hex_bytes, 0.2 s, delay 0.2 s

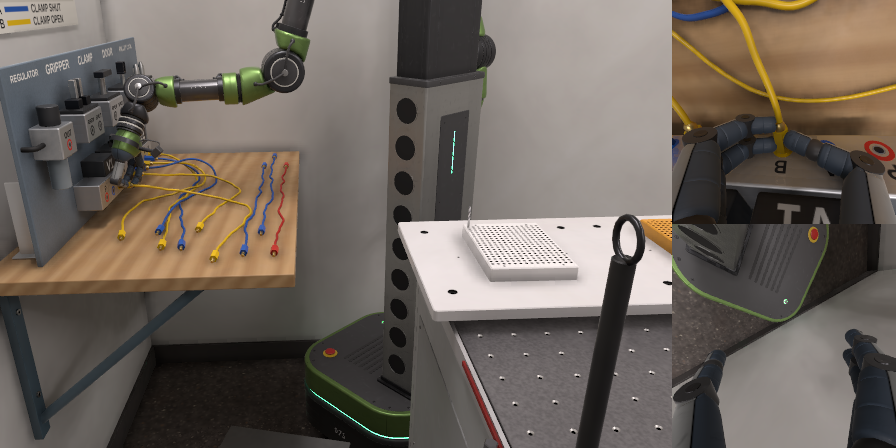R 327 723 1723, -37 91 15, -89 -40 22, 126, tips 0 -75 146, 12 74 147, -12 74 147. L -524 437 1347, -20 97 13, -16 10 -98, 4, tips 0 8 126, 12 -14 131, -12 -13 132. Base. Camera 1346, 0 37 93, 100 1 0

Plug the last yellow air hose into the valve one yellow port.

8038068008008008000008008008008008008008008008008527F27F6800800800FFF8008008008008008008008008008038047FE
